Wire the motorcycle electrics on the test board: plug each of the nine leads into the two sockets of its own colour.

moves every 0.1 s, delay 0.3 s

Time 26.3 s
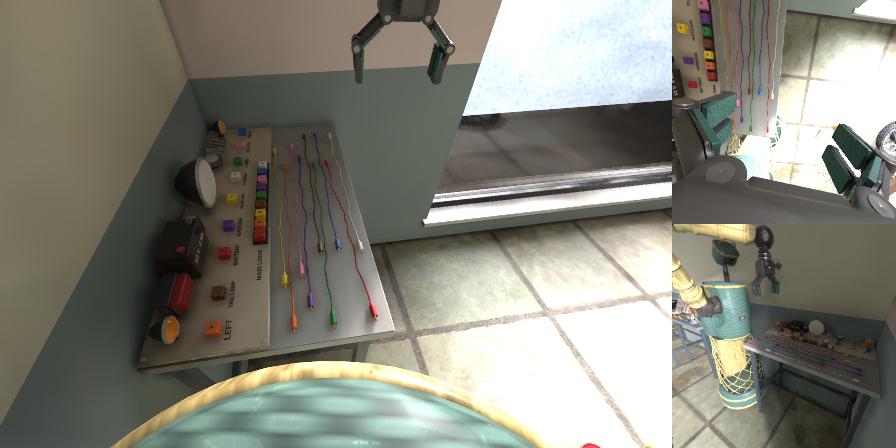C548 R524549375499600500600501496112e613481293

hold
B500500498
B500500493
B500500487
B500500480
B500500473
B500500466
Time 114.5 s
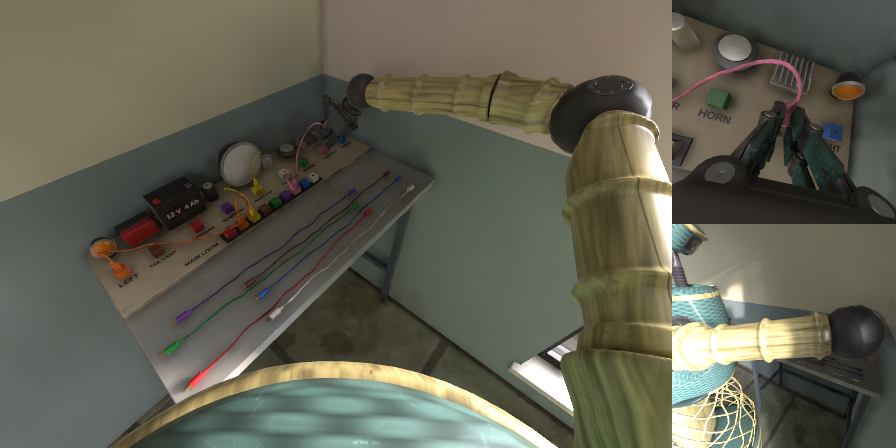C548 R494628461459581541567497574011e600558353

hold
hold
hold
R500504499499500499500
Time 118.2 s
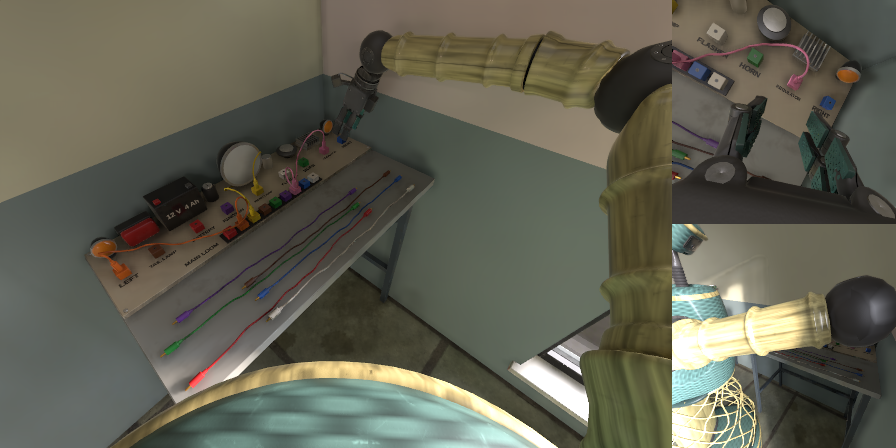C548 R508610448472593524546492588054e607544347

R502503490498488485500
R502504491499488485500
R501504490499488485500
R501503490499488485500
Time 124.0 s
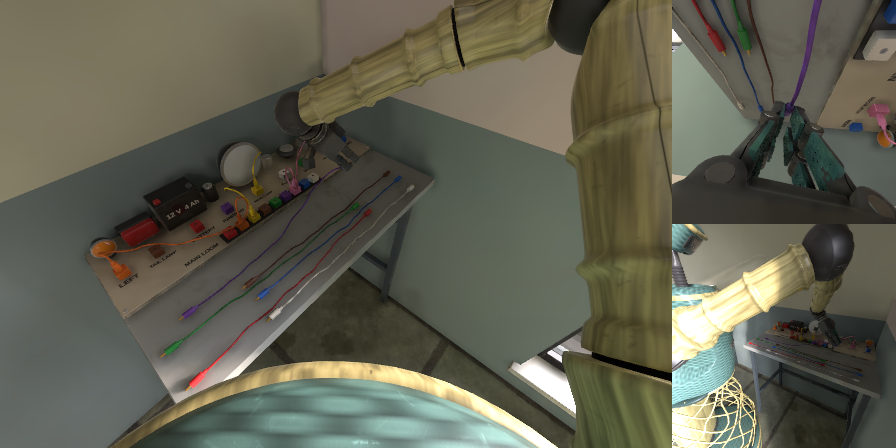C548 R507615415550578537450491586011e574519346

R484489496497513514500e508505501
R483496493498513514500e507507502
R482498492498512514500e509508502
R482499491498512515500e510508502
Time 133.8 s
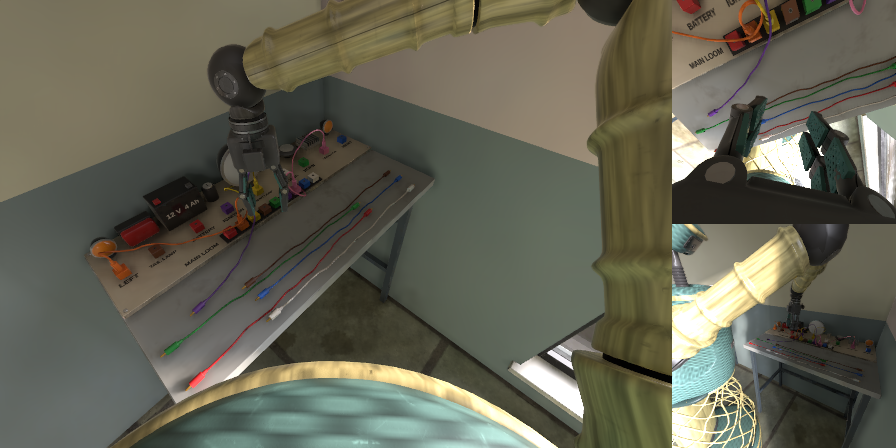C548 R462603357502599485599500513054e574510341

R476512477486513501500e489523513
R477512477485512502500
R477512477485513503500
R477513477486513503500
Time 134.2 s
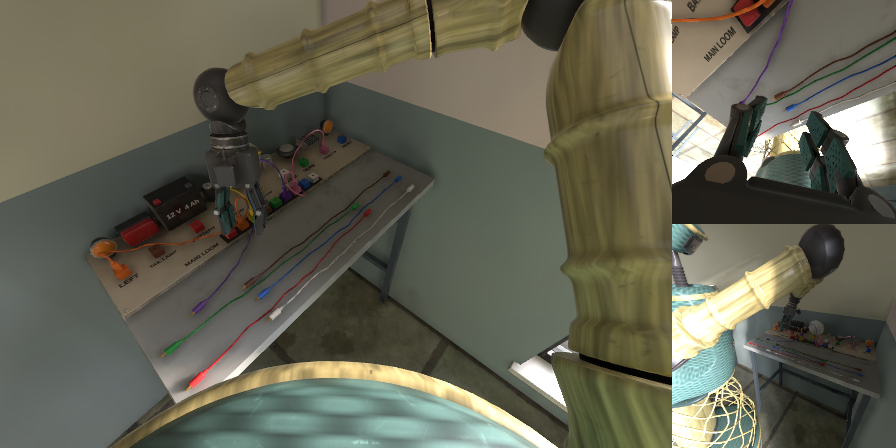C548 R451609346498593464600499493054e566517346

R478513477486513504500e500529513
R478513477486513505500e504531513
R480515478487513506500e506532512
R480517478487513506500e507536512
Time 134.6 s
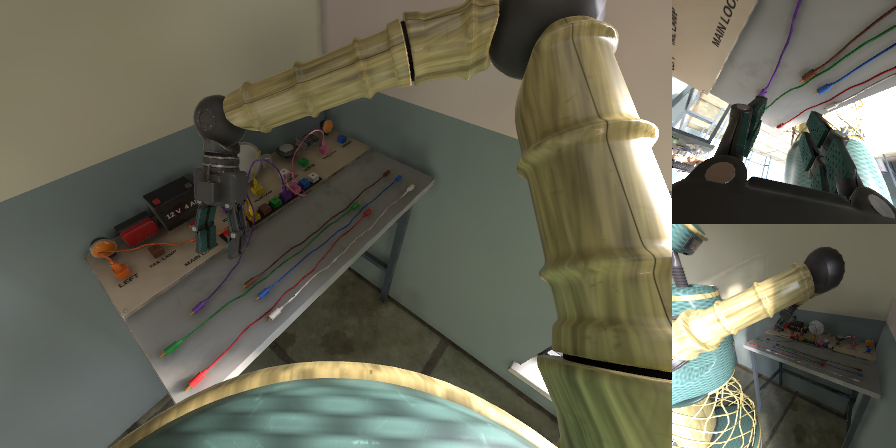C548 R441614336487583446597499475054e562527352

R481523479487513506500e508540512
R484527481488512507500e508543511
R488525485491509506500e508539509
R492519490494507504500
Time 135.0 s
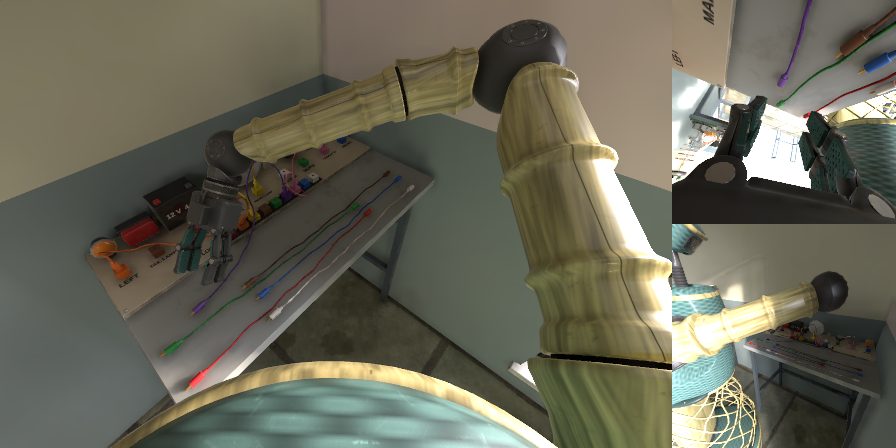C548 R431621327469569434590499456054e563541357

R496510495497504503500
R499503498
R500500500
hold
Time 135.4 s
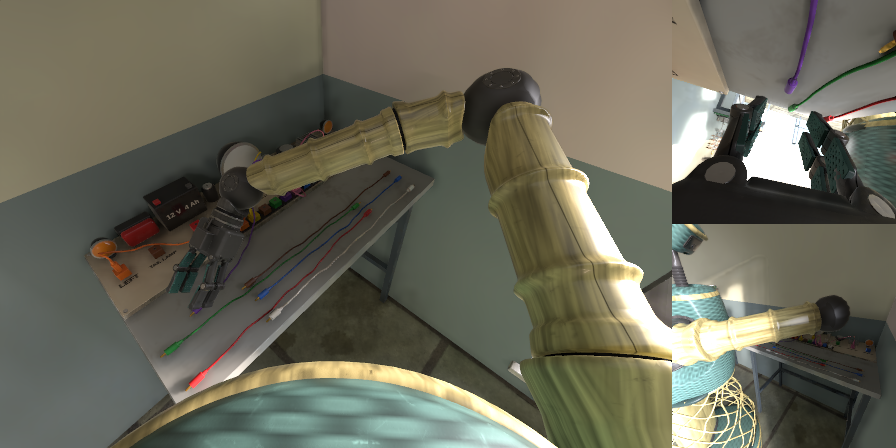C548 R427631321456558431584499446054e565557361

R500501500500500500470
R499505500
R499509500
R498512501
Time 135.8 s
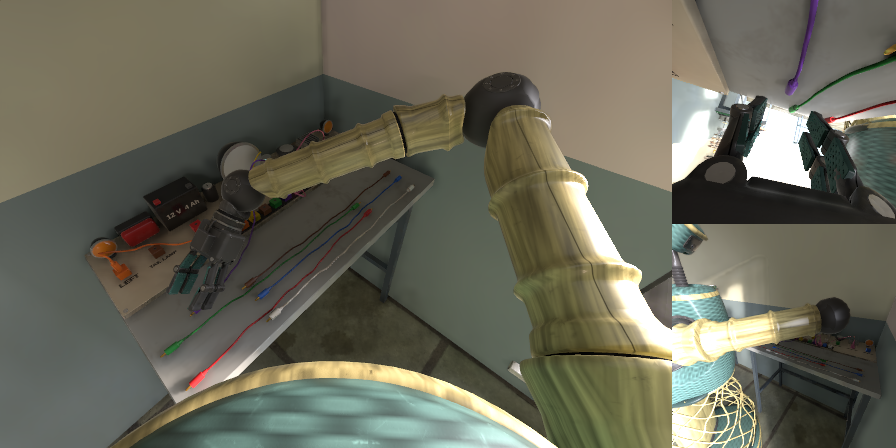C548 R426631321455557431584500445054e566559361

R499514501
R500512500
R500509500
R499506500e501505501
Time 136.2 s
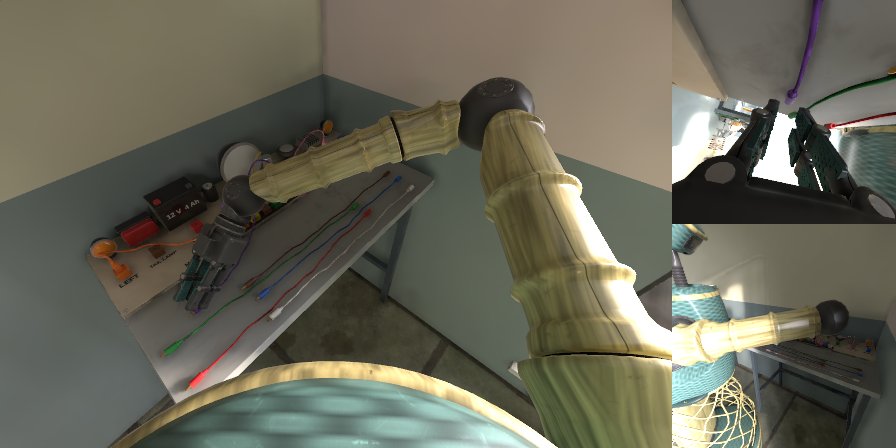C548 R426636321455557431584500445024e565561361

Re499502500
R500502499
hold
R500502499501500499476
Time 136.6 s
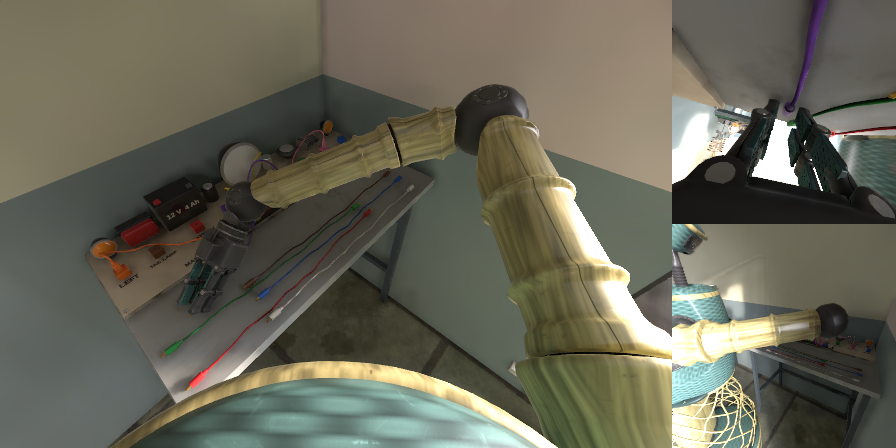C548 R426639321455557431584500445024e564563362

hold
hold
hold
hold
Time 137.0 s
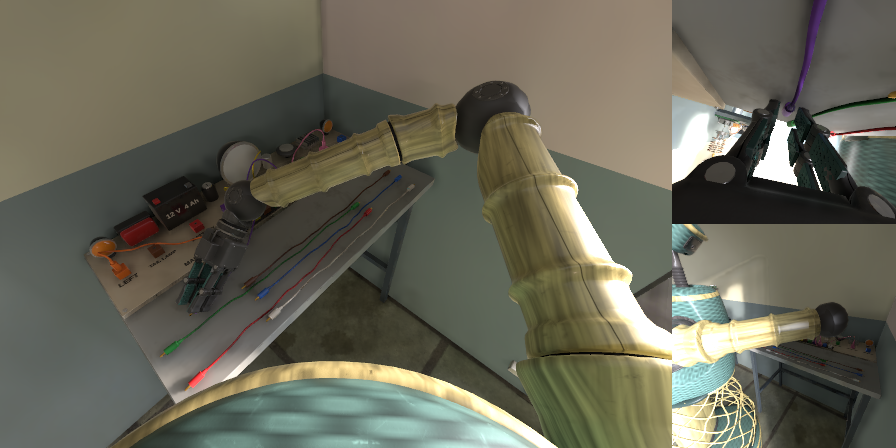C548 R426638321455558432584500445015e564562362

hold
R500494499501499499500e498493499
R499486500503498497500e495483498
R496474503507496495500
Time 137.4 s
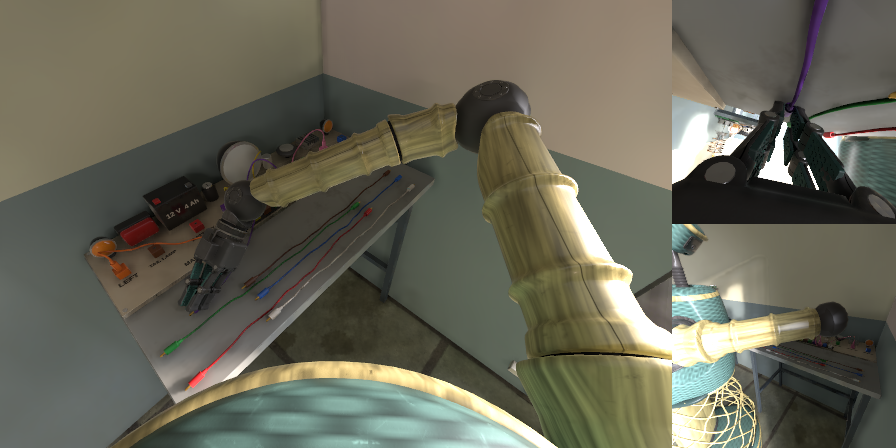C548 R426638321455558432583500445011e564562362

R493465507510494494500
R490459511513493493500e474441484
R489456515515493492500e471441480
R489456516516492492500e471443477
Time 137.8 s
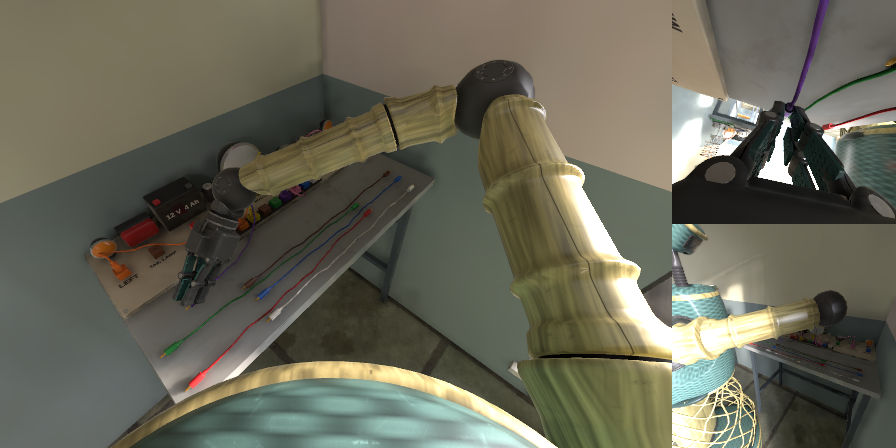C548 R425631322461565434586500449011e561554360

R489458517516492493500e471448476
R491468521516492493500e474457477
R495478525516492494500e476466479
R499489529516492494500e479473481
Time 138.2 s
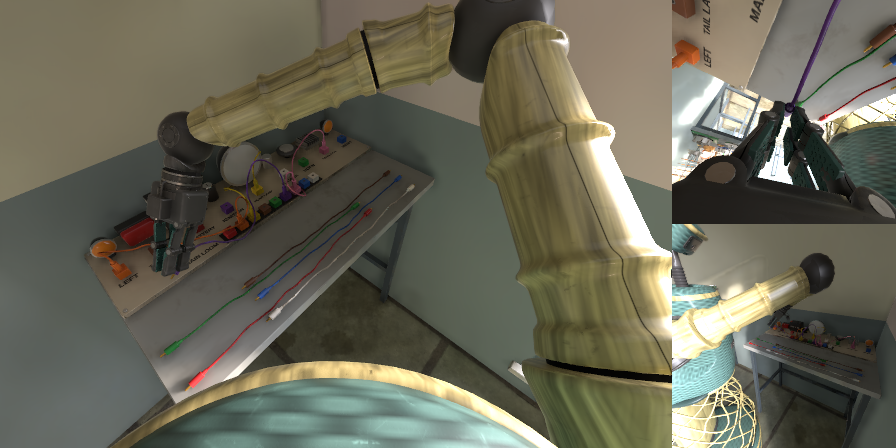C548 R420612328476582447591500459011e549528352

R501495532517492495500e481477483
R502499533517492495500e483480485
R502500533518492496500e484481485
R503500533518492496500e486482484
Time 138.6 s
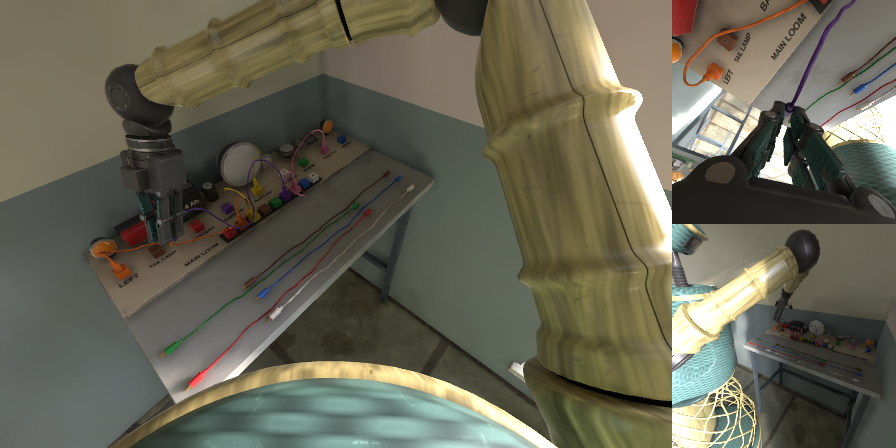C548 R419603340490594467595500470011e539513343

R503500532518492497500e488483484
R503500532518492498500e490484485
R504501533518492498500e491485486
R505502533518492498500
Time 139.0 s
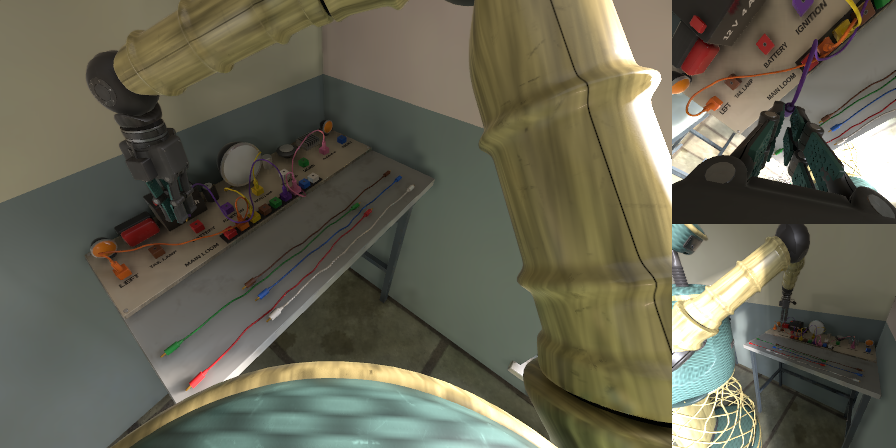C548 R420603353498599488598500480011e532505337

R505502532518492499500
R505502532517492500500e494487487
R505504532517492500500e495489488
R505511528517492501500e491491488
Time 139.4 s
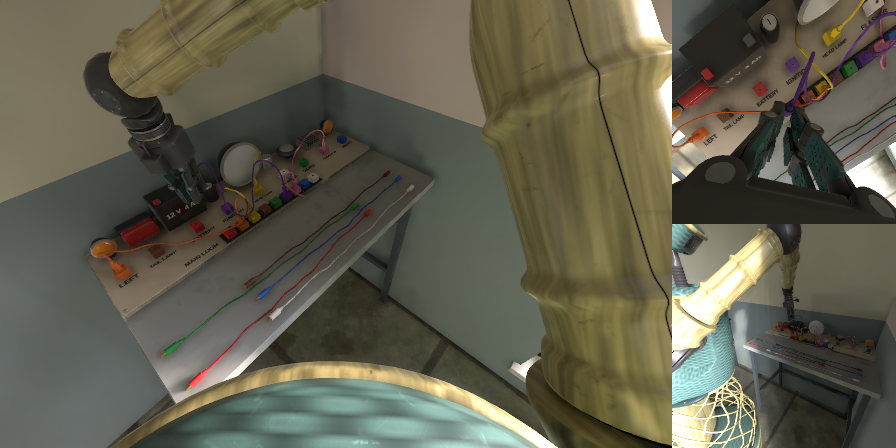C548 R421603367502599514600500492011e527499331

R503519521516493501500e486492488
R502528514514494501500e480495489
R501534509511494502500e482504497
R501532505509495502500e491512507
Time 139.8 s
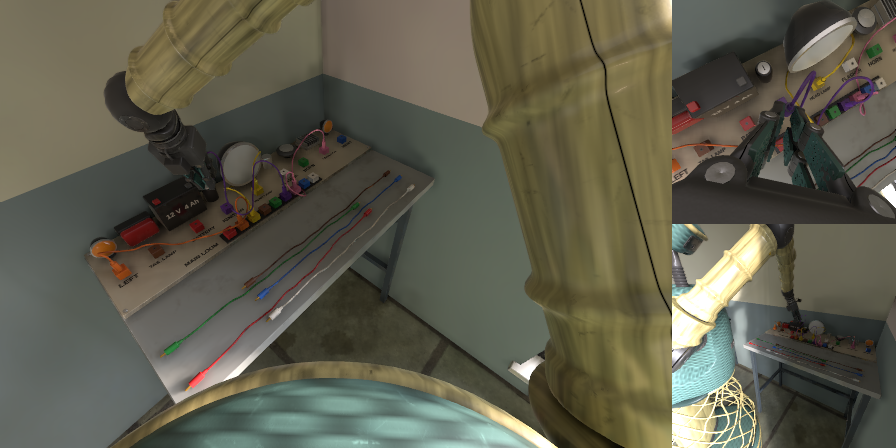C548 R423606382498591542600500505011e524494325

R501524503506497501500e499515513
R501513501503498501500e501510510
Re501504504
R500501499500500500500
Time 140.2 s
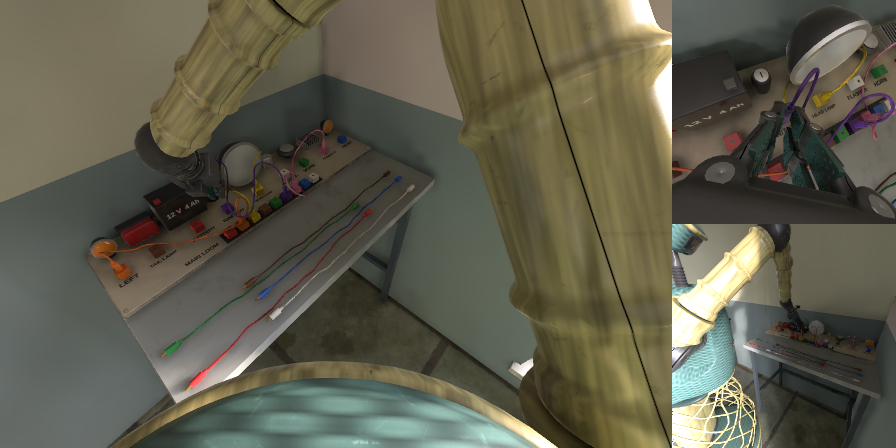C548 R424619386493583555599500513011e518495324

hold
hold
hold
R500507499501500500500e498504503
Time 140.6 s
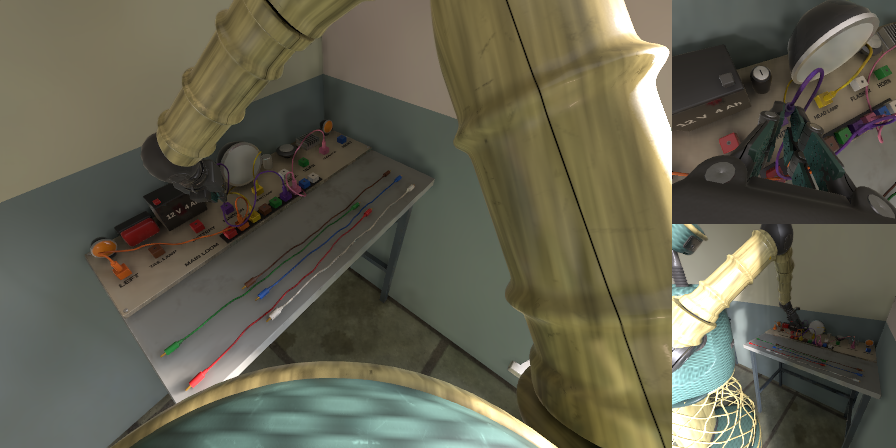C548 R424621386492582557599500514011e518497327

R500515499501500501500e501512511
R499521500501500501500e504519517
R500521500e502518515
R500518499e501515512
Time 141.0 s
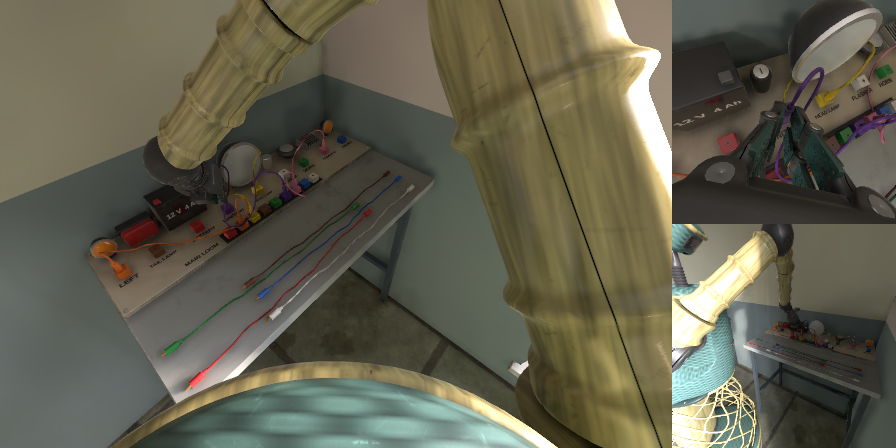C548 R424622386492582557599500514011e518498328

R499513499e503513511
R500509499e506513512
R500506500e507512511
R500504500
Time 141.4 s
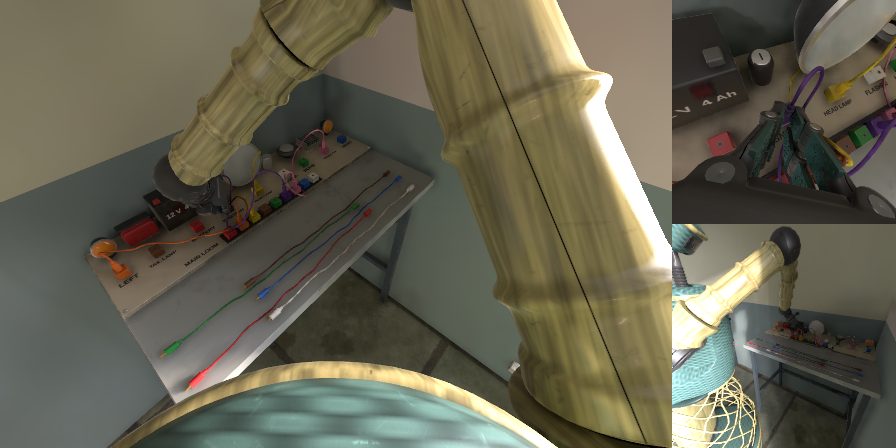C548 R424630386491581558599501514011e518506334

hold
hold
hold
hold
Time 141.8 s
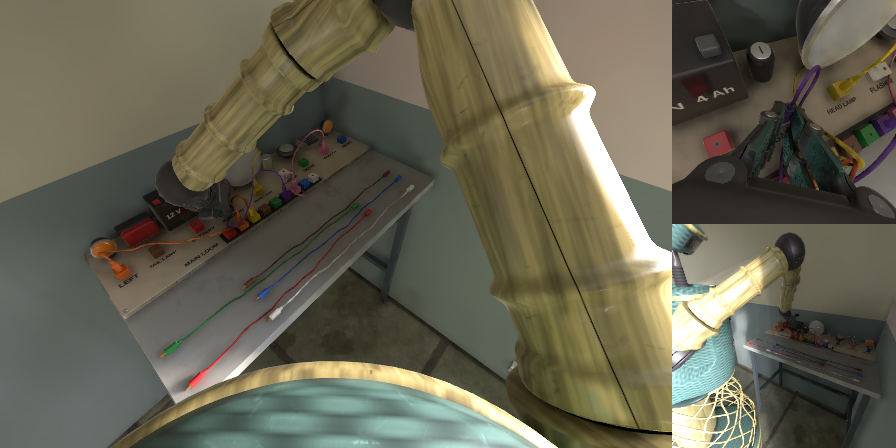C548 R424633386491581558599501513011e520510338

R500504500499500500500
R500508500498500500500
R500510500
R500510500498500500500
hold
R500510500
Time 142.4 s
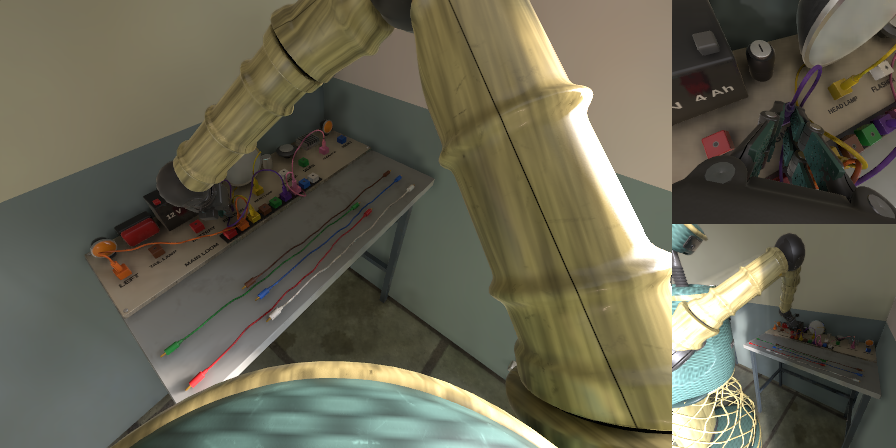C548 R424634386492581558599501513011e520511338

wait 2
R500505500498500499500
R500500500499500500500
R500499500500500500500
hold
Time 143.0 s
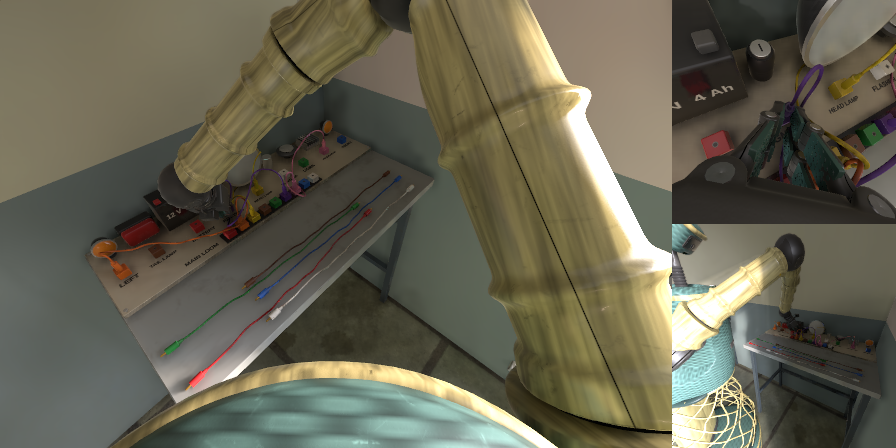C548 R424634386491581558599502513011e520511338

hold
hold
hold
hold
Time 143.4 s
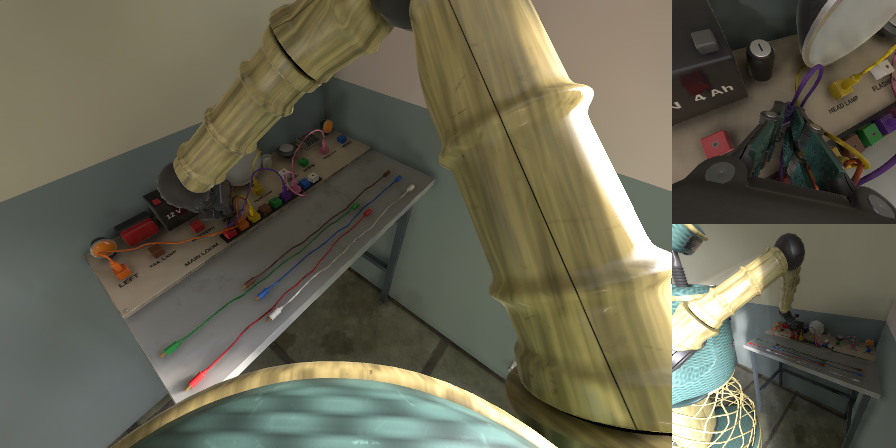C548 R424634386491581558599501513011e520510337

R500498499
hold
hold
R500498499500500500512
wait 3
R501497497
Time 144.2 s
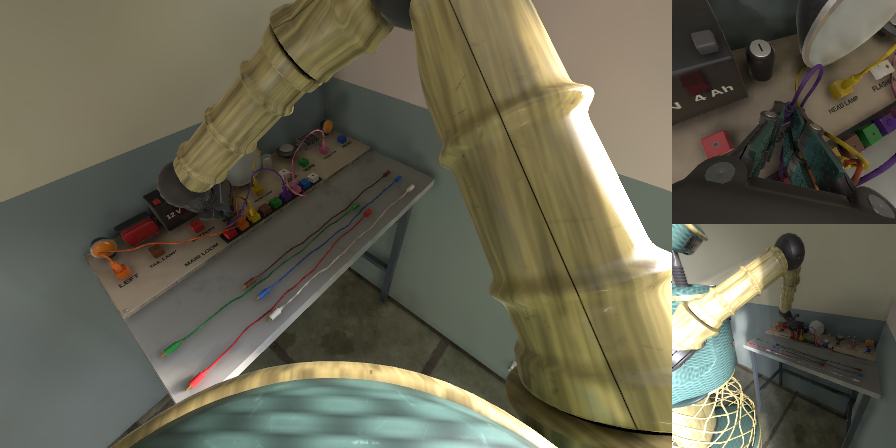C548 R424634385491581558599501513014e520510337

R502489492e505493497
R502478485499500499500e508486493
R503468478497502498500e511480489
R503462473493504498500e515479489
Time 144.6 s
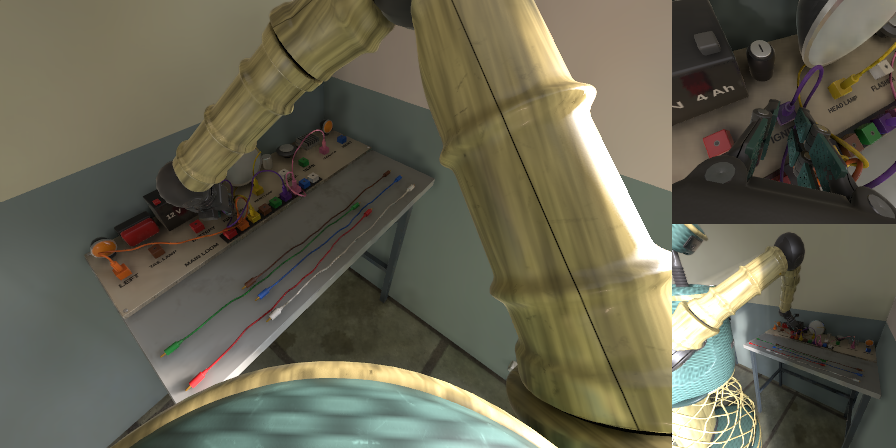C548 R424633385491581558599501513023e520509337

R503460472490505499500e520482491
R505467474488507499531e520491497
R506480477485508499500
R506491481483509499500
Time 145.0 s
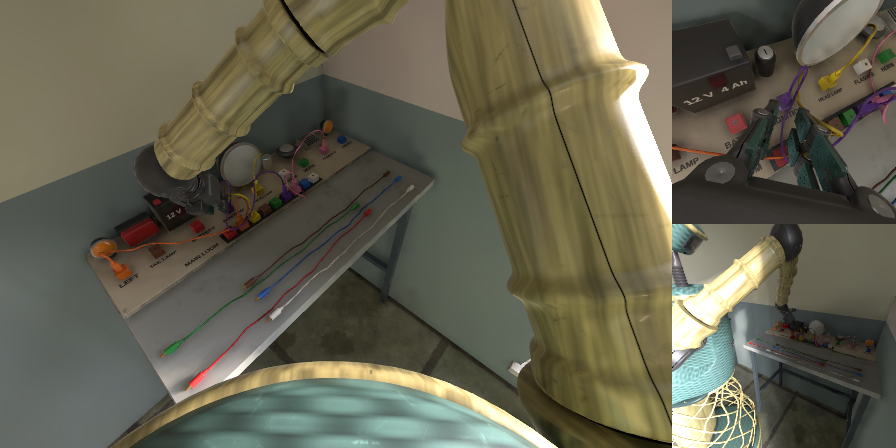C548 R425621376494584554599500510023e525502333

R506499485482510500500
R507503486482510500500e515519518
R507505487482509501500e517522520
R508505487483509502500e518522519
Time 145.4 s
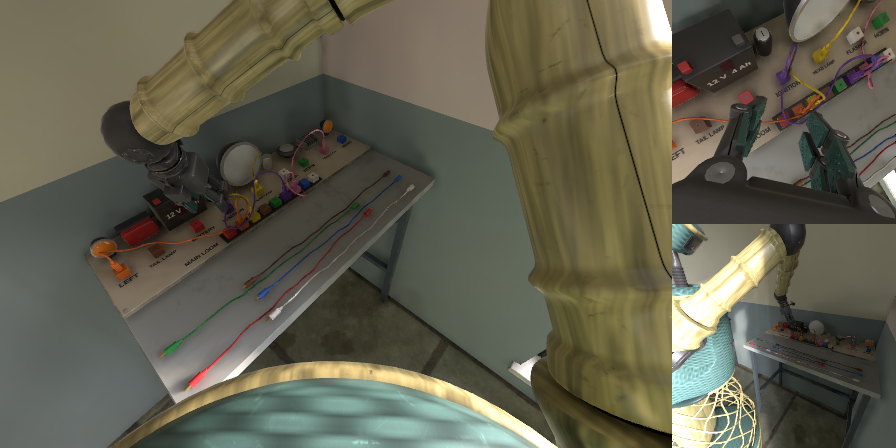C548 R427610366500593536600500499054e533500334

R508505487483510502500e519523518
R508504488482510503500
R508505488482509504500
R509505488483509505500
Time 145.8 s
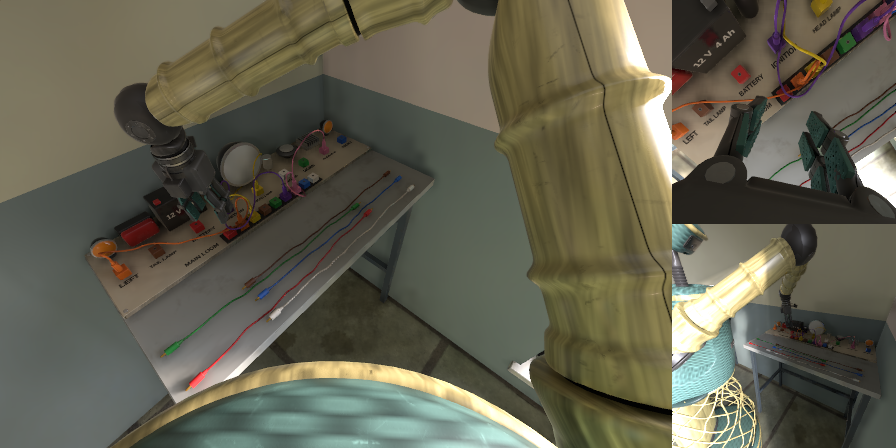C548 R431612360501599511599500485054e540509341

R509505488484509505500e527527515
R509505488483510505500e528530515
R510506489483510506500e530529513
R510506488484509507500e532530512
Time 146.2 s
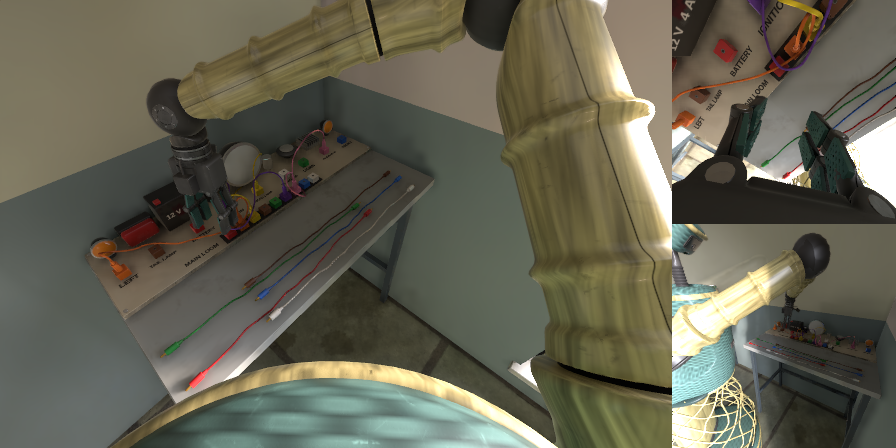C548 R434614354495599485596500471054e550518348

R510505488484509507500e533532511
R511506489484509508500e535534509
R511507489485509509500e537535507
R512508488486509509500e537536505
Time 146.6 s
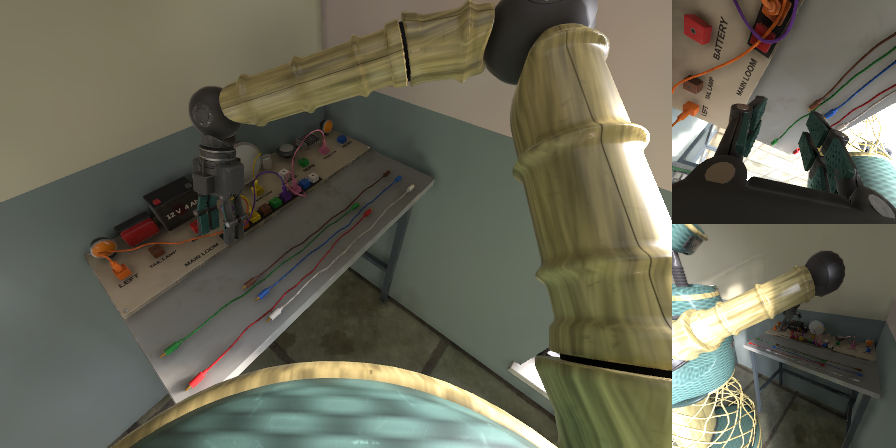C548 R438616349482591463590500457054e563531353

R512509487486509509500e539538503
R513514486486509509500e539541501
R514522484487508509500e538544499
R514525484490507508500e531543498
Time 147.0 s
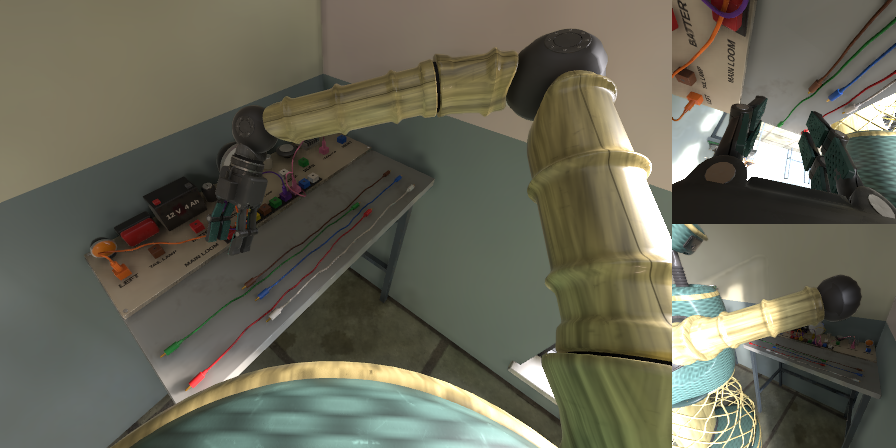C548 R443619344465578448584500445054e579546356

R511522486493505506500e525534497
R507515491496503503500e514523498
R503507496498501501500e505510499
hold
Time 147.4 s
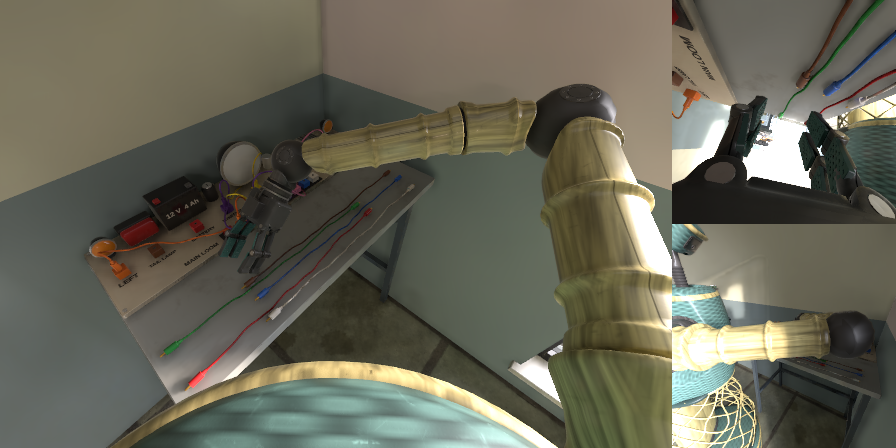C548 R449627338449562440576500435054e594563356

hold
hold
R499505501500500500467
R498511502
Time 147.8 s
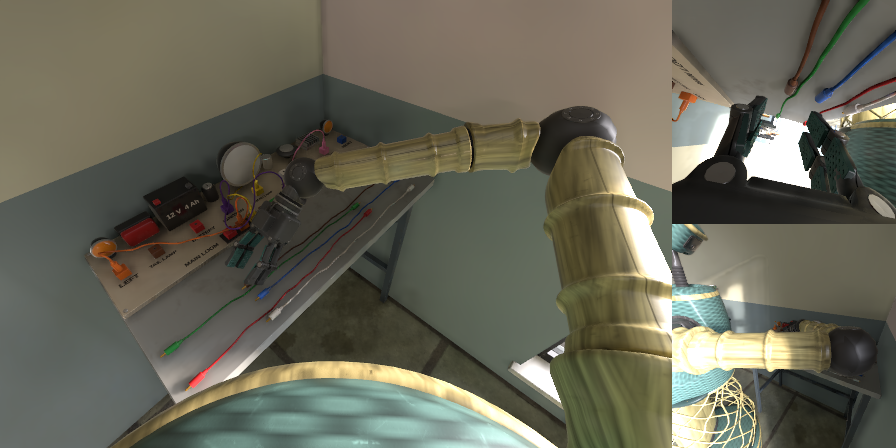C548 R451631335445557439574500433054e599569355

R497514502
R497513502
R496508504
R495504505
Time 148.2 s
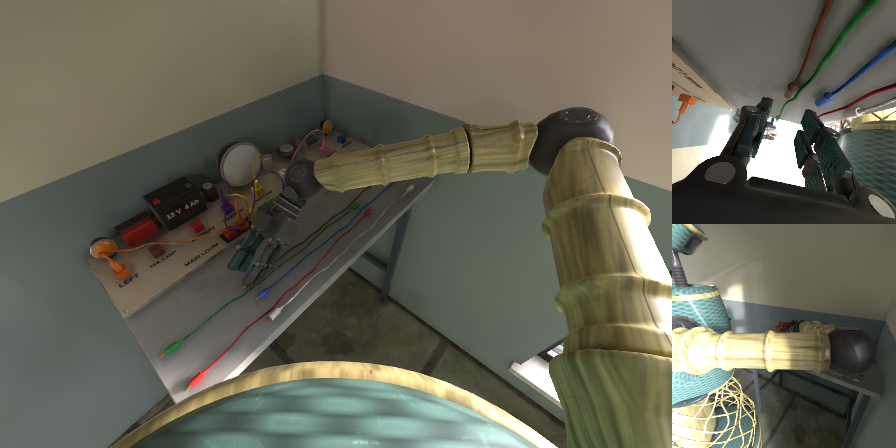C548 R451633336445557439574500433028e598570355

R495504504
R496504503e498505501
R497504502e498505501
R499503501e501503500
